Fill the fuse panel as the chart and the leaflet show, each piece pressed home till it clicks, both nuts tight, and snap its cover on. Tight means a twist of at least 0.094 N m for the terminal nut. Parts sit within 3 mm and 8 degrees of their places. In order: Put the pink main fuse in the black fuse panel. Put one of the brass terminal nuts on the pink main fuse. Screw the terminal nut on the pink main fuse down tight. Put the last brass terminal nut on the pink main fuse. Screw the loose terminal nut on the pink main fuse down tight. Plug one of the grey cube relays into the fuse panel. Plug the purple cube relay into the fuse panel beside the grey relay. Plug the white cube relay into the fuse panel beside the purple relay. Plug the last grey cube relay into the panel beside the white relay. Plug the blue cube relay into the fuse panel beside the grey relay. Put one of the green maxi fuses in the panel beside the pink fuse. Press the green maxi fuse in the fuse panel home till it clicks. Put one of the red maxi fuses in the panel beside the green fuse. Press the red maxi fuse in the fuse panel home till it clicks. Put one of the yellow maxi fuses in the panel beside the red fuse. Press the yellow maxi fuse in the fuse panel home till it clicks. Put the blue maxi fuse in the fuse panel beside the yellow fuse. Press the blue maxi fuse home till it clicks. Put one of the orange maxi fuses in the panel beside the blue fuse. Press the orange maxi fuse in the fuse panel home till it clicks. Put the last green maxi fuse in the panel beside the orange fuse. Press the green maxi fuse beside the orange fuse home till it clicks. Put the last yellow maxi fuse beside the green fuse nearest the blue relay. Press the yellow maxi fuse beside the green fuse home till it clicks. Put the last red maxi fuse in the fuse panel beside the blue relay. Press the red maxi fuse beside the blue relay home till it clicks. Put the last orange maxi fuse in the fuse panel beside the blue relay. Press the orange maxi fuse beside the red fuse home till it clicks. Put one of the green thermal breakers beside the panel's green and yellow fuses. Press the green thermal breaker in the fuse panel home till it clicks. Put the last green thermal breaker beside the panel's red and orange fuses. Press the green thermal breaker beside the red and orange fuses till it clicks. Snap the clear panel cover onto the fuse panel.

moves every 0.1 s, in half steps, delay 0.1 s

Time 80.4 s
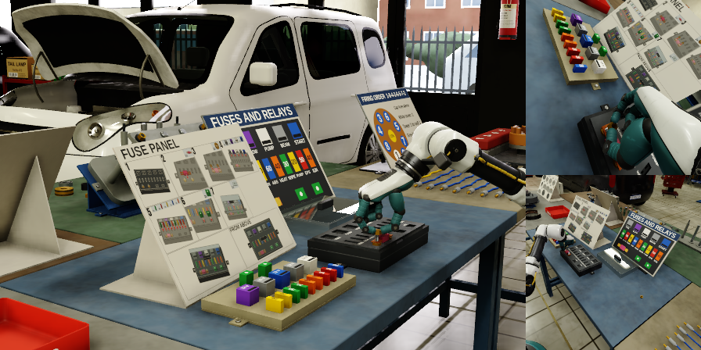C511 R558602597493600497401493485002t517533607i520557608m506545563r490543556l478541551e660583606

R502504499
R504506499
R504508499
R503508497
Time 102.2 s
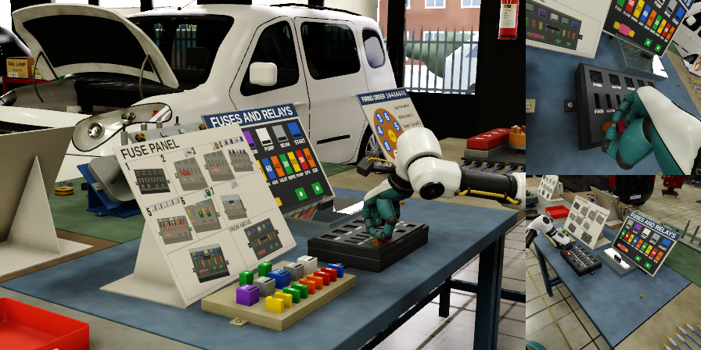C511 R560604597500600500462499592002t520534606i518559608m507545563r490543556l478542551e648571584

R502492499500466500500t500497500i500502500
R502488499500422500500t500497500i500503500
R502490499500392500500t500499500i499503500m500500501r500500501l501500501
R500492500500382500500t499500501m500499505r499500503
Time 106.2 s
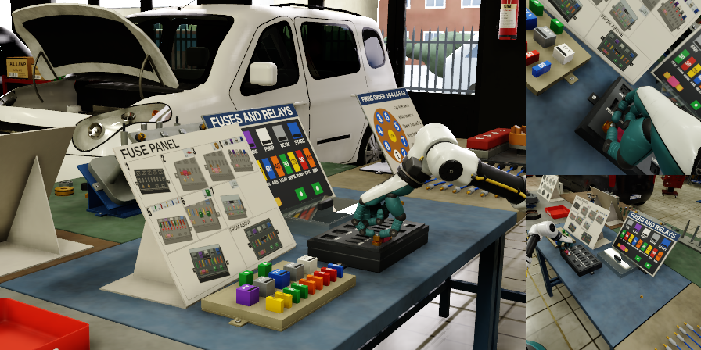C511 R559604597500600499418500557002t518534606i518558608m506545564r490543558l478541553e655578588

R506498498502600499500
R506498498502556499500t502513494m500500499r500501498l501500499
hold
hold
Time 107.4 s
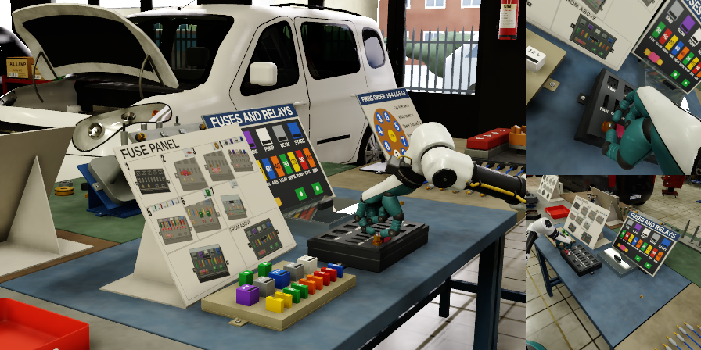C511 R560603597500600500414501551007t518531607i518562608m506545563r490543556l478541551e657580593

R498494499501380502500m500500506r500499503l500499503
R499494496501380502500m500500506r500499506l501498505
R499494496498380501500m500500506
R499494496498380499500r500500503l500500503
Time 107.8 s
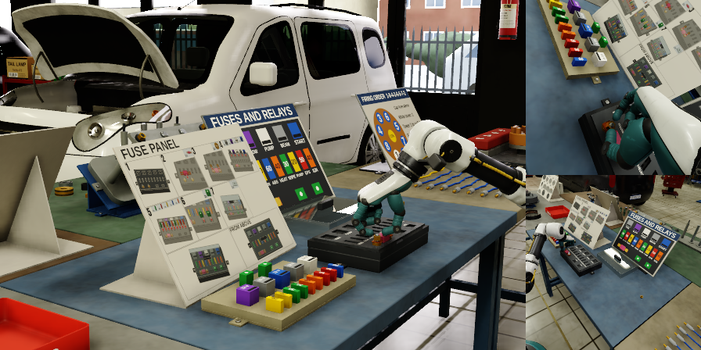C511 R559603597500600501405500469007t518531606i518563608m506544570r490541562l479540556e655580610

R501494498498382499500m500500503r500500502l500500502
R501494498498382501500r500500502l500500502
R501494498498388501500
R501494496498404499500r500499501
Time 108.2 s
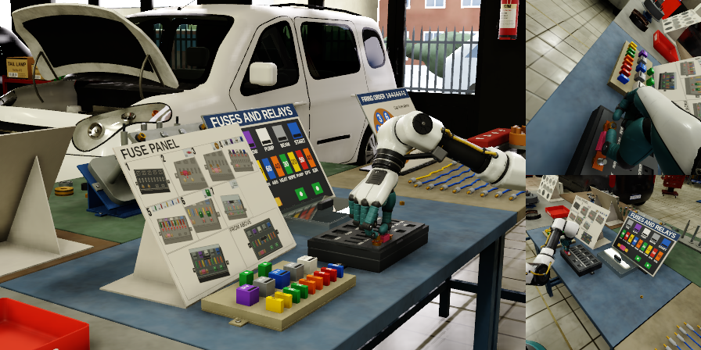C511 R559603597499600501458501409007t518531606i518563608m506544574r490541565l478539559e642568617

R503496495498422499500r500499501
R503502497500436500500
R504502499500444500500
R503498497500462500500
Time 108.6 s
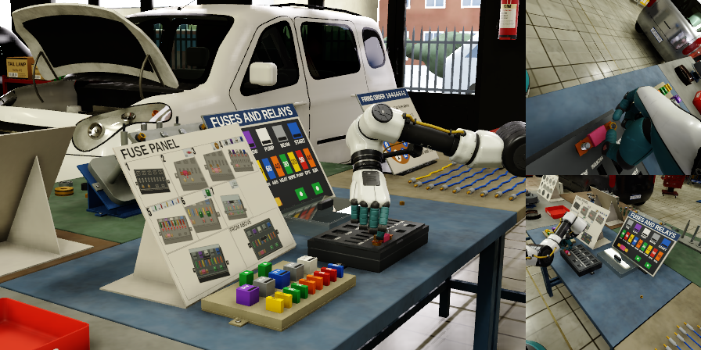C511 R559604597500600500511500401007t518532606i518563608m506544574r490540566l478539559e630554612

Rt499500500
hold
hold
hold
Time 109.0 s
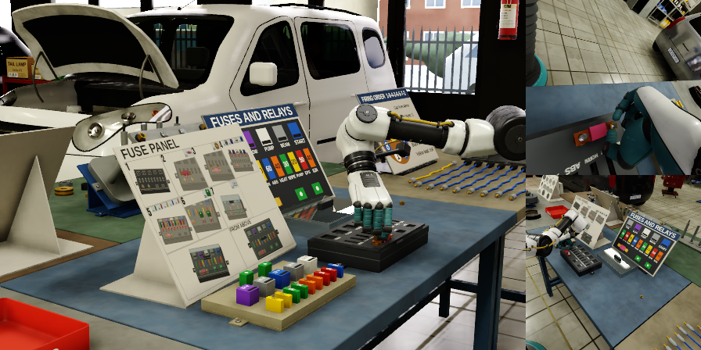C511 R559604596500600500522500403006t517532606i518563608m506544574r490540566l478539559e628551611

hold
R504498499500502500500t500504501i500495500
R504498499500504500500
R504496499500504500500t500504500i500495500
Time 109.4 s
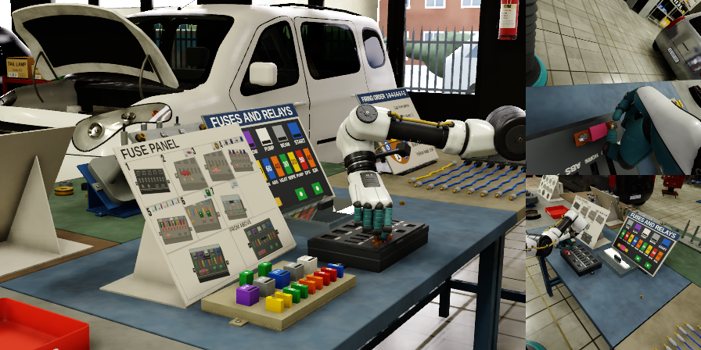C511 R559604596500600500522500402003t517534606i518560608m506544574r490540566l478539559e628551611

R504498499500508500500t501498499i500499499
R502498499500530500500t501501498i501496497m500500499r500500499l501500499
R502498501500552500500t501502498m500500498r500500498l501500498
R505496503500566500500t501504499i501496498m500500497r500500497
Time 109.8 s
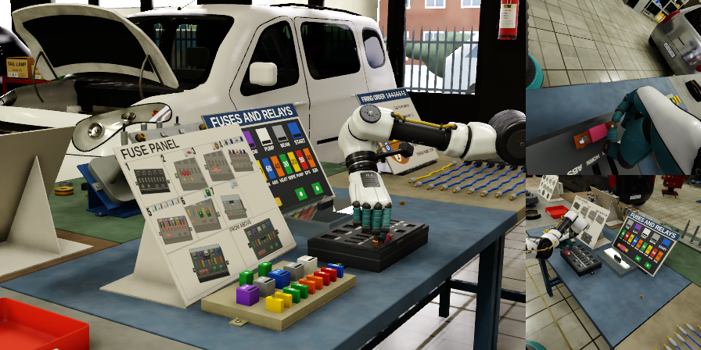C511 R558604596500600500508500400002t517534606i518559608m506544573r490540565l479539559e633558614

R505496503500578500500i501495498m500500497l500500498
R504498501500594500500t501504498i501493497m500500497r500501498l500500498
R504498501501610502500t500505498m500500497r500501498
R504500501501618502500i501492496r500501498l500501498
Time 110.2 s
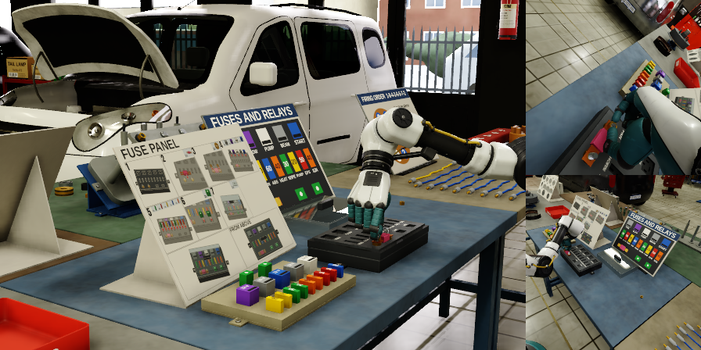C511 R559604597500600500460501408002t518535606i519559608m506544570r490540563l479539556e643569618

R504500501500620500500t500506498i501491496m500500498r500501498
R504500501500620500500t500506497i502490495m500500498r500501498l500501498
R506500500500620500500t500507497r499501498
R506500500502620501500i502489494
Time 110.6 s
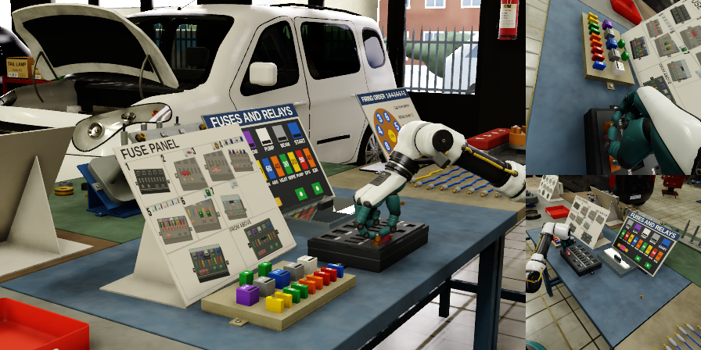C511 R559604597501600500405500468001t518535605i518559609m506544567r490542560l479541554e656580609

R506500498502618499500t500508496i502489493m500501499r500500498l500500499
R506500498502620499500
R506500498502620499500t501509496i503488493m500500498r500501498l500501499
R506500498502620499500
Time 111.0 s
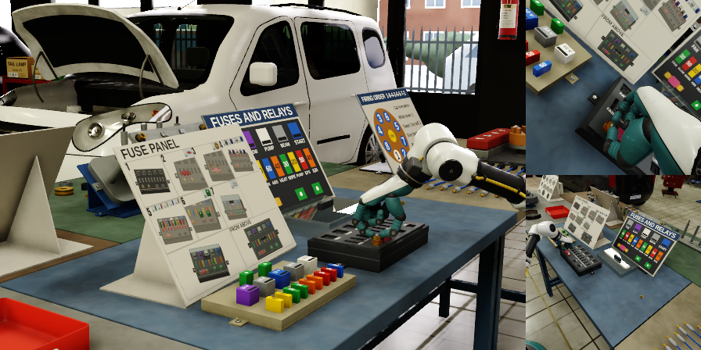C511 R559604597500600499413501549001t518535605i518559608m506545566r490542558l478541553e657580591

R504498499502600499500t500510495i502487492m500500498l500501499
R503498497502556499500
hold
R504498499
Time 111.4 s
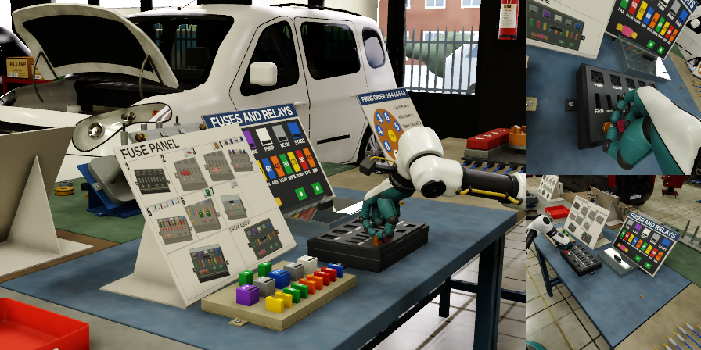C511 R560604597499600500461500592001t518535606i520558608m506545563r490543557l478542552e648571584

hold
Rt501509496i501490494r500500499
R504498499502498499500t500503499i500496498
R504496499502490499500t500499500i500501500r500500501
R502492499500454500500t499497500i499503500r500500501
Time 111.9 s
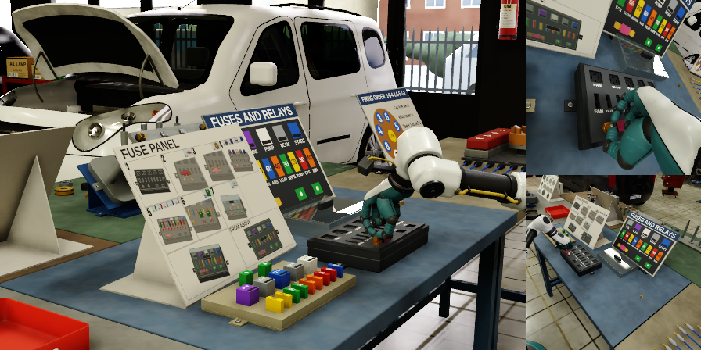C511 R560604597500600500460500592002t518534606i520558608m506545563r490543556l478542551e649572584

R502490499500412500500t500496501i500504500
R500488500500386500500t500498500i500504500m500500501
R500490500500380500500i499502500m500499505r500500503l500499501
R498494501501380502500m500498507r500498506l501497503
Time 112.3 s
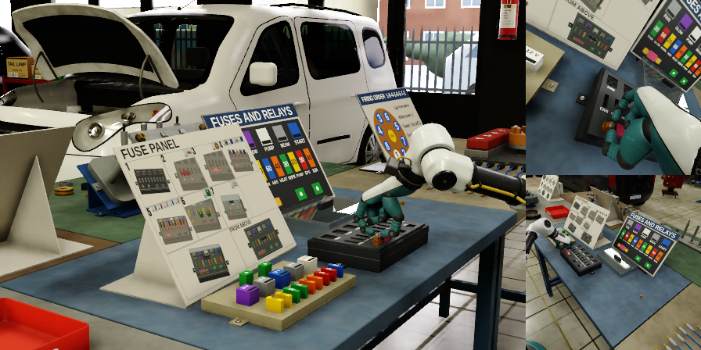C511 R560603597501600500415501553007t518531606i520562608m506545564r490543557l478542552e657580592

R499496498501380502500t500500501m500499507l501497504
R499496496498380501500i499500500m500500505r500500503l501499505
R499494496498380501500m500501504r500500502
R499492498498380501500r500500502l500501503
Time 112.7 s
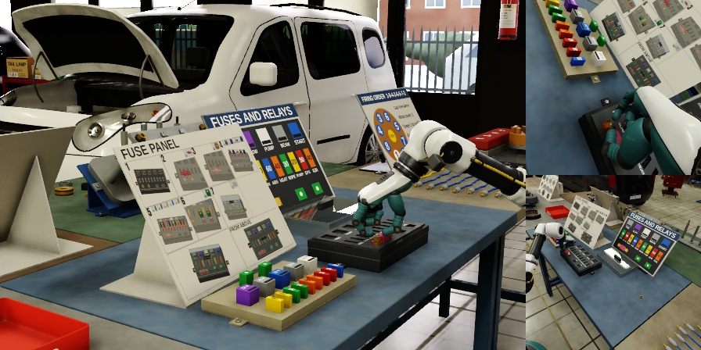C511 R559603597501600501404501472006t518531607i518563608m506543572r490541563l479539557e655580610

R501492498498378501500r500499503l500500502
R501494496498382499500r500499501
R501494496498386499500r500499501
R501494496498402499500
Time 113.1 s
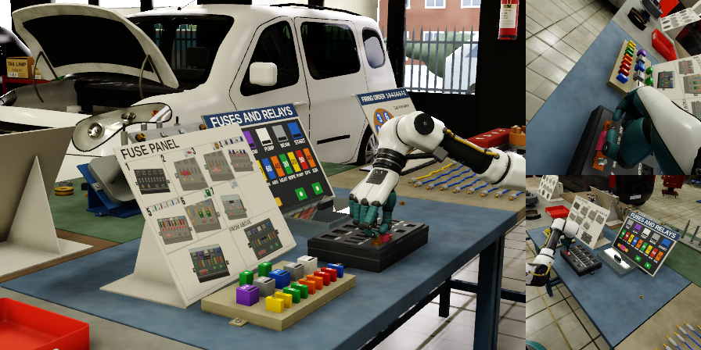C511 R559603597500600502448501415007t518531607i518563608m506544574r490540566l478539559e646572618

R501498498498422501500
R503502497498434501500
R504502499500442500500
R503498497500462500500
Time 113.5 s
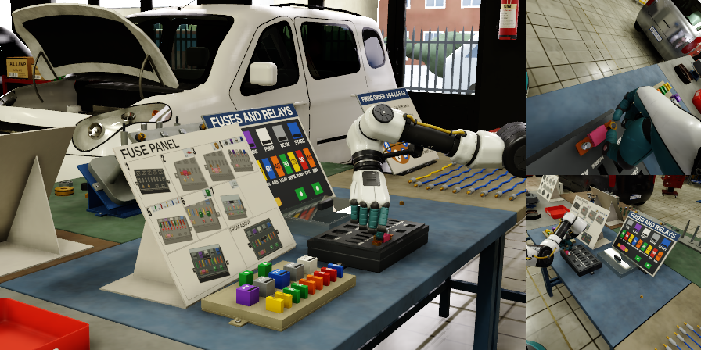C511 R559604597500600500510500401006t518532607i518563608m506544574r490540566l478539559e630554612

hold
R504498499500496500500
hold
hold
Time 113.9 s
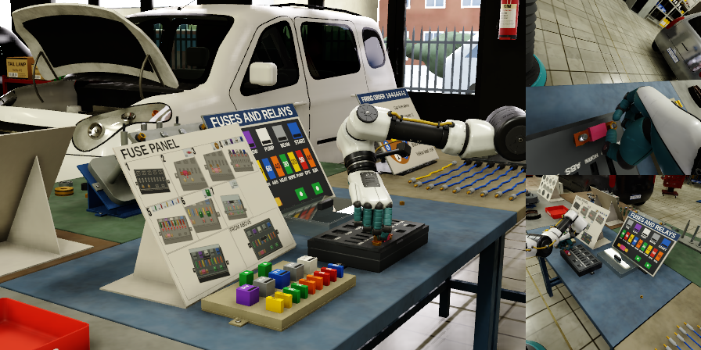C511 R559604596500600500523500403006t518532606i518563608m506544574r490540566l478539559e628551611

Rt500499500
Rt500504500i501495500
R504498499500504500500i500495500
Ri500495500
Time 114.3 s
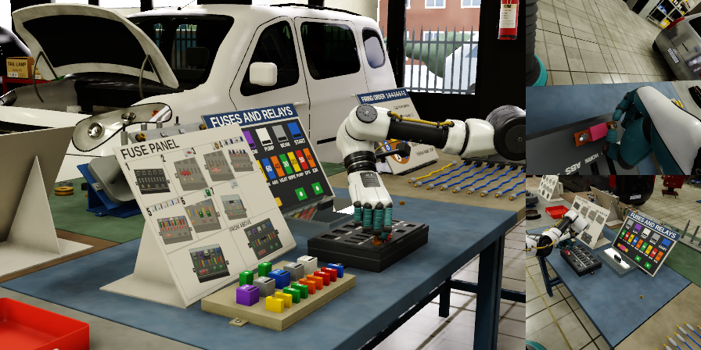C511 R559604596500600500522500403003t518534606i519560608m506544574r490540566l478539559e628551611

R504498499500504500500t500499500i500498499
R502498499500516500500t501504498i501493496m500500498r500501498l501500499
R502498499502542499500t501509495i502489493m500500497r500500497l501500497
R502498501500560500500t501511494i502488493m500500497r500500497
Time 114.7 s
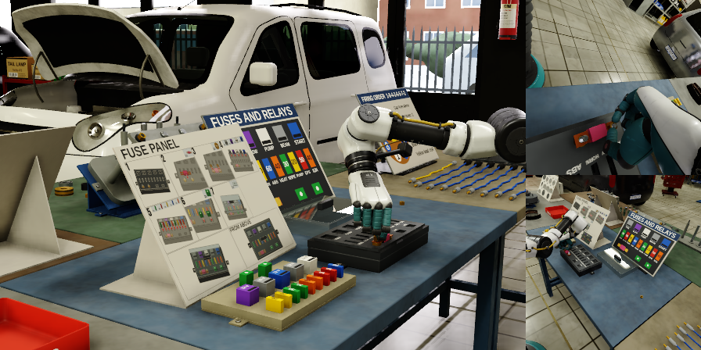C511 R559604596500600500514500401002t518534606i518559608m507544573r490540565l479539559e631556613

R504498501500572500500m500500497r500500497l501500497
R504498501500588500500t501511495i503487493m500500497r500500497
R504498501500604500500m500500497r500500497l500500498
R506498500501614502500i502487492m500500497r500500497l500500498
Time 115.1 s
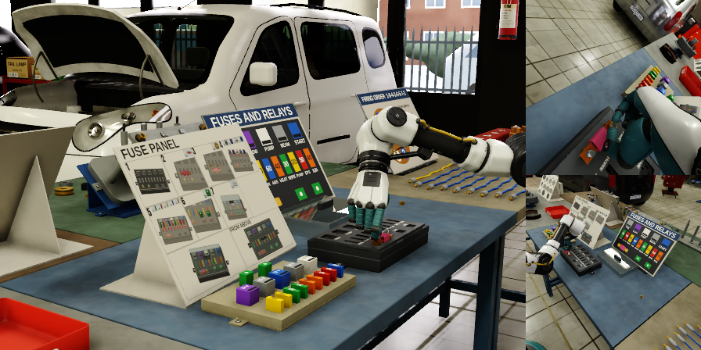C511 R558604597500600500459501409001t518535606i520559609m507544569r490540561l479539555e645571618

R506498500501618502500
R504498501500622500500i500487492m500500497r500501497l500501498
R502500501500622500500
R505500503501622502500t501511494m500500497
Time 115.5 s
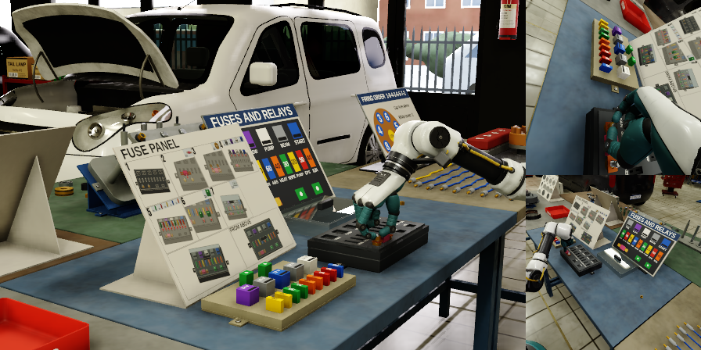C511 R559604597501600500410500457001t518535606i518559609m507544566r491540558l479540553e655580611

R506500500502620501500m500501498r499501499l500501499
R506500500502622499500
R506500500502622499500
R506500500502620499500r500502499l500501499
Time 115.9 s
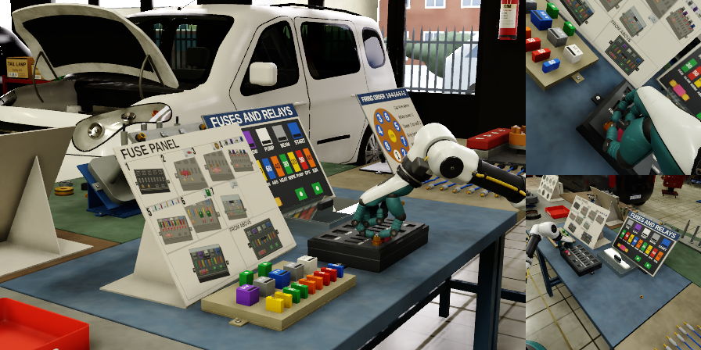C511 R559604597500600499413500549001t518535606i519559608m507545563r490541557l478541551e656579590

R506498500502614499500
R506498500502578499500
R506498500502534499500
hold
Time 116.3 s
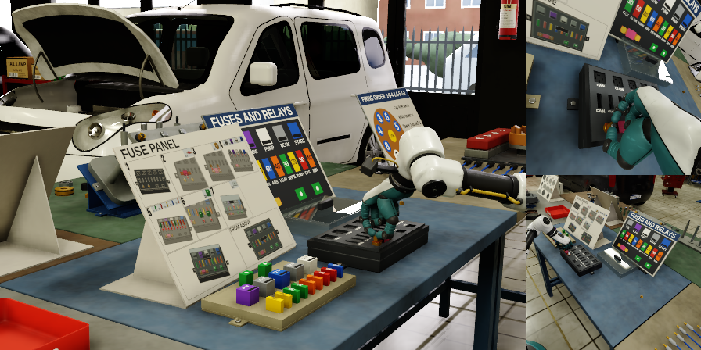C511 R559604597500600500460500592002t518535606i519558608m507545563r490543556l478542551e648571584

hold
R504496501500498500500t500509495i501490494
R504494501500488500500t500504498i500496498
R504492501500448500500t500499500i500501500
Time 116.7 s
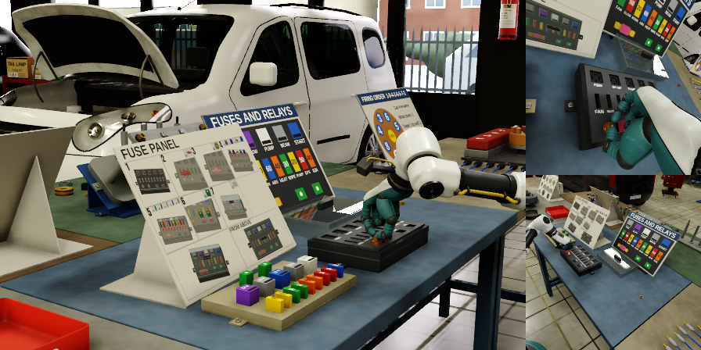C511 R559604597500600500461500592002t518534606i519558608m507545563r490543556l478542551e649571584

R504488501500408500500t500497500i501503500
R502488501501384502500t499496501i500504500
R500490500501378502500t500498500i500504500m500500501r500499501l500500501
R498494499501378502500t499500500i499502500m500499505r500498504l500498504
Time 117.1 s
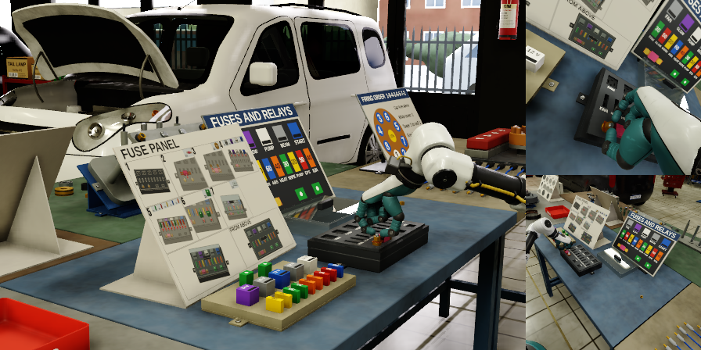C511 R560603597501600500414501551007t518531606i519561608m507545563r490543556l478542551e657580593

R497494497501378502500m500498507l500499503
R497494497501380502500m500499507r500499506l500499504
R499494496499380502500m500500506l500500503
R501492496498378501500r500499504l500500503
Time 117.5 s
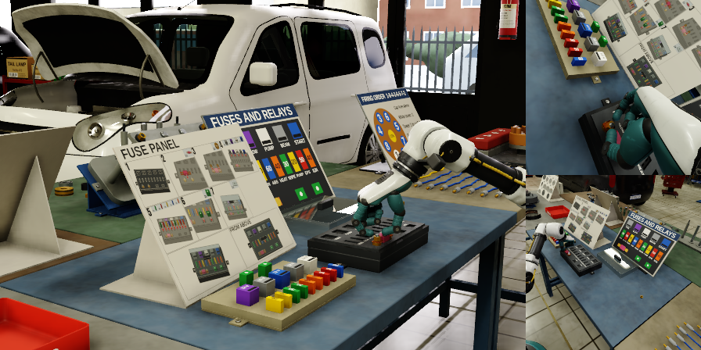C511 R559603597501600501402501480006t518532606i518563608m507543570r490541561l478541554e657581606

R501494498498378501500r500500502l501498503
R499492496498380501500r500500502l501499503
R501494496498386501500m500500501r500500502l501500501
R501494496496404501500l501500501
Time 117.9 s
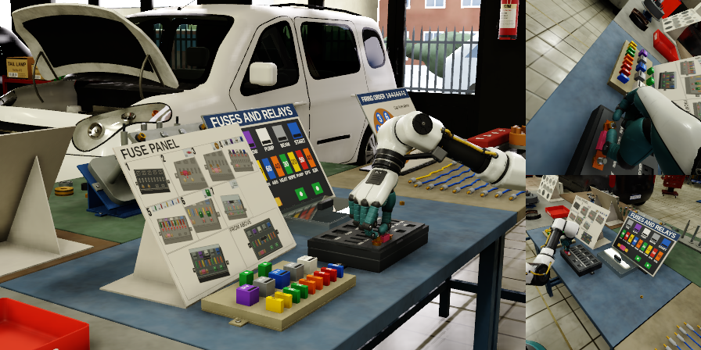C511 R559603597500600501458501409006t517532606i518563608m507543574r490540565l478539559e642568617

R503498497498422501500
R503500497500436500500
R503502497500444500500
R503500497500464500500
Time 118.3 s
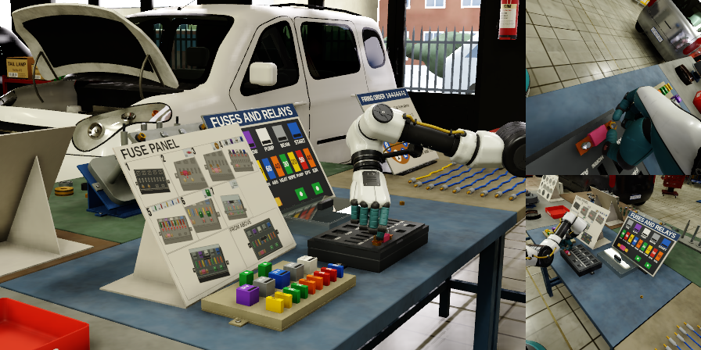C511 R559604597500600501506501400006t517532606i518563608m507543574r490540566l479539560e633558613

R504498499500484500500t500499500
Rt500499501
hold
hold
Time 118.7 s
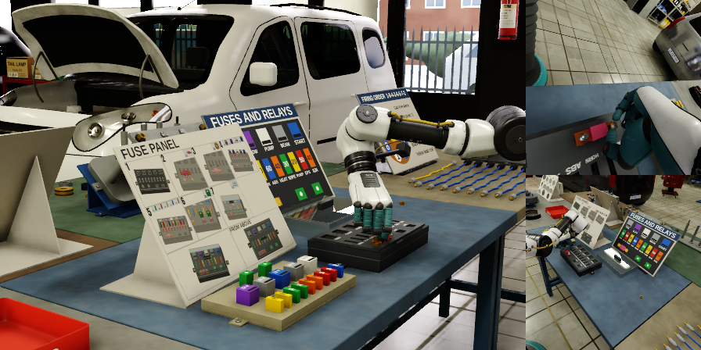C511 R559604597500600500523500403006t517532606i518563608m507543574r490540566l479539560e628551611

R504498499500502500500t500504501i500494500
R503498497500504500500
R503498497500504500500t500504500i501494499
R502498499500510500500t500498500i500498499
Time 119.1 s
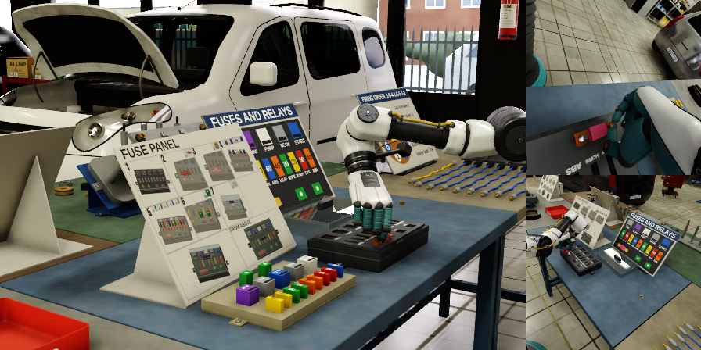C511 R559604596500600500521500402002t517534607i518559609m507543574r490540566l479539560e628551611

R502500499500530500500t501503497i501494496m500500499r500500499l500500499
R502500501500552500500t501508496i502490494m500500497r500500497l500500497
R505498503500566500500t501512494i502488493
R505498503500580500500m500500497r500500497l501500497
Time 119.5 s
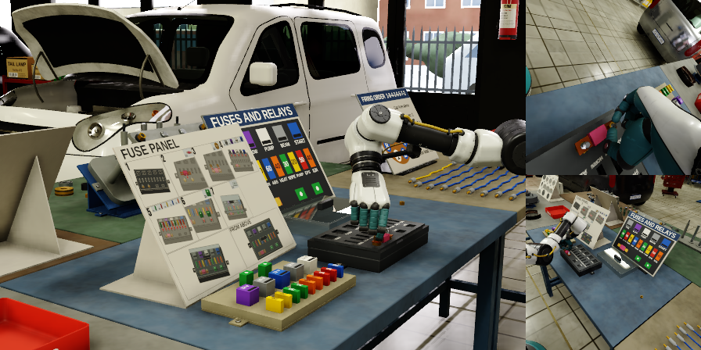C511 R559604596500600500491500400002t518534606i518559608m507543572r490540564l479539557e636562615

R505498503500596500500m500500497r500500497
R505498503500610500500m500500497r500500497l501501498
R504498501500616500500i503487492m500500497r500500497l500500498
R504498501501620502500
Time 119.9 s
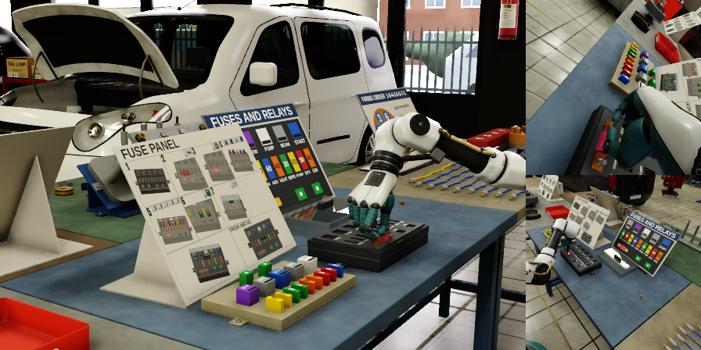C511 R559604597501600500435501424001t518535606i518559609m507544569r490540561l479540555e647573618

R506498500501622502500m500500497r500501497l500500498
R508500498501622502500
R506500498500620500500t501510494m500500497l500501498
R506500498500620500500m500501498r499501498
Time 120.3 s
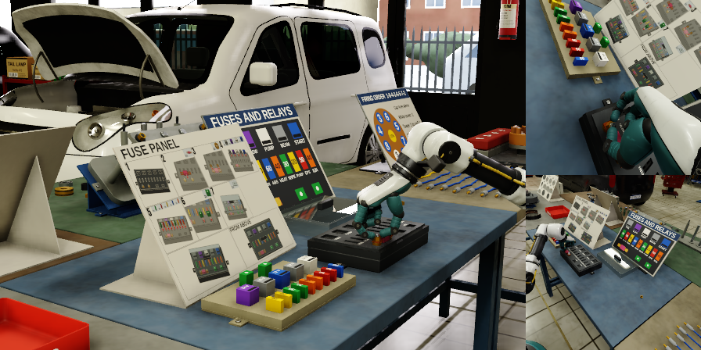C511 R559604598500600500400500509001t518535606i521559609m507544565r490541558l479540552e658582600

R505500496500622500500
R505498496502622499500
R505498496502620499500m500501499r500502499l500501499
R503498497502600501500
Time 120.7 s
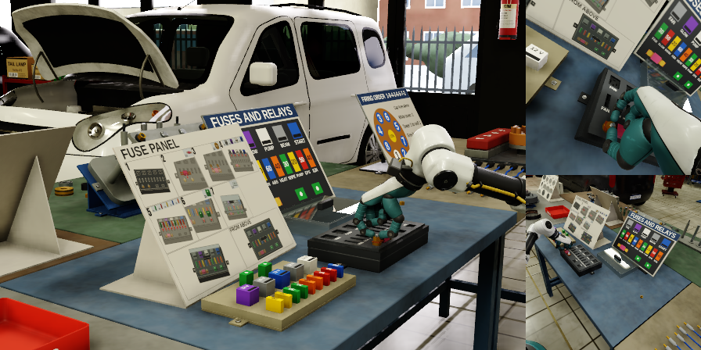C511 R560604597500600499440501580002t518534606i521559608m507545563r490542556l478541551e652575586

R503498497502556501500
hold
hold
hold
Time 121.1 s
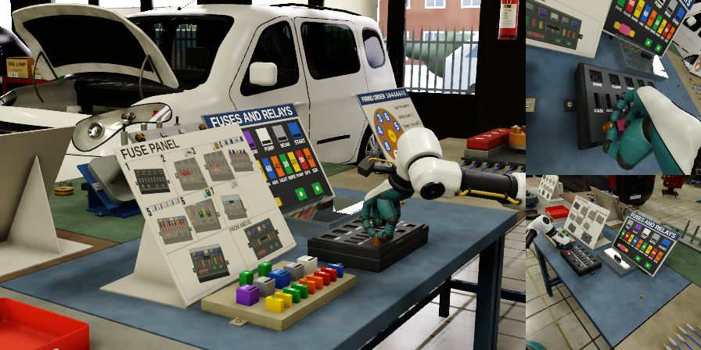C511 R560604597500600500461500592003t518534606i521559608m507545563r490543556l478541550e648571584

R502496499500498500500t501506497i500492496
R502494499500488500500t500501500i500499500
R500490500500450500500t500498500i500502500
R500488500500408500500t500496501i500504500
R502488499500384500500t500497500i500505500m500500501
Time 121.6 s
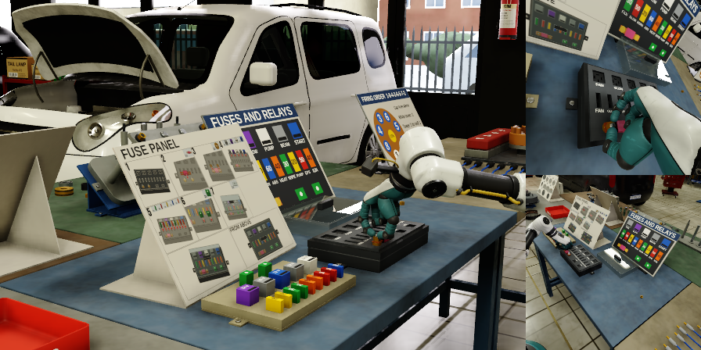C511 R560604597500600500449500586003t518534606i521559609m507545563r490543556l478541550e650573585

R502492499501378502500i498503500m500499505r500499502l500499503
R500494500499378502500m500499506r500498506l501497504
R498496499498380501500t499500500i498500499m499500506r500499504l501498506
R497494497500380500500i498499499m499500506r500499506l500499503
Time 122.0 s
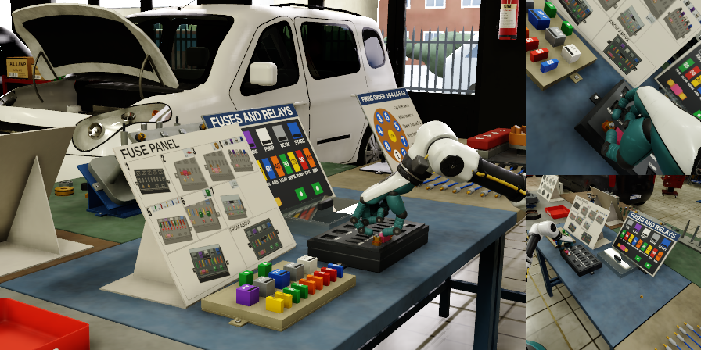C511 R560603597500600500401500510008t518531606i519563608m507544568r490541560l478539554e658581601

R499494496498382501500m500499505r500499505l500500502
R501498498498382501500l500500502
R501506498498382501500r500500502
R501504498498410501500m500500501l501500502
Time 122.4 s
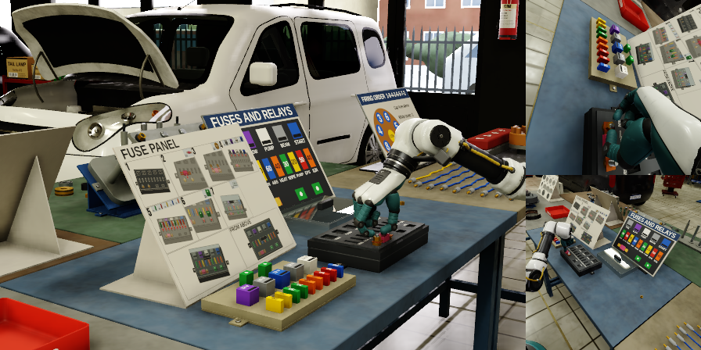C511 R559604597500600502426501433007t517531606i518563608m506543573r490540565l478539557e650575616

R501498498496454501500r500500501
Rt500500501
Rl500500501
R504498499
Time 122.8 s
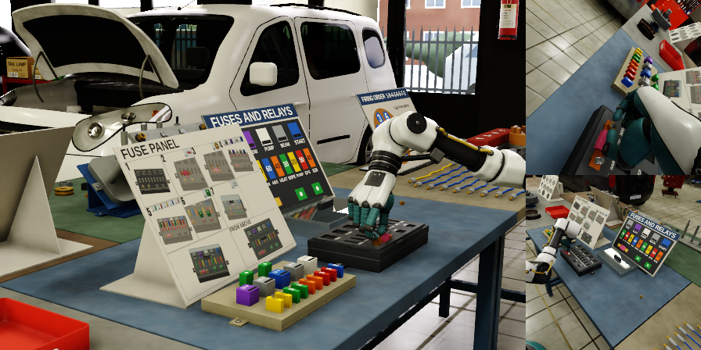C511 R559604597499600500449500414006t517531606i518563608m506543574r490540566l479539559e646572618

hold
Rt501501501i500499500
Rt501504500i501495500
R502498499500504500500t500504500
Ri500495500
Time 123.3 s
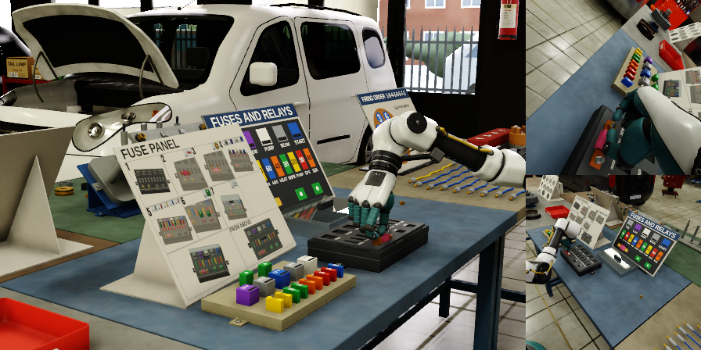C511 R559604597499600500449499414003t518534606i518560608m506543574r490540566l479539560e646572618

R504498499502506499500t500502500i500500499
R504500499502518499500t501502498i501495497r500500499
R502500499500540500500t501509494i502488493m500500497r500500497l500501498
R502498499498554501500t502515491i503482489l501500497
